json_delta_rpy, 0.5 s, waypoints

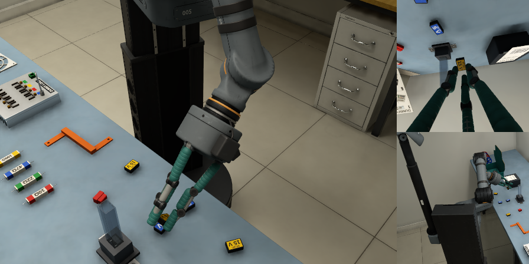R 617 -289 125, 29 -70 -66, 65 65 -41, 24. Base. Camera 1013 -406 705, -66 32 -68, 44 90 0

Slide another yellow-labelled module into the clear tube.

{"arm": {"position": {"x": -19.8, "y": -28.5, "z": 59.3}, "rotation": {"roll": -24.2, "pitch": -9.4, "yaw": 1.1}, "grip": 0.00}}
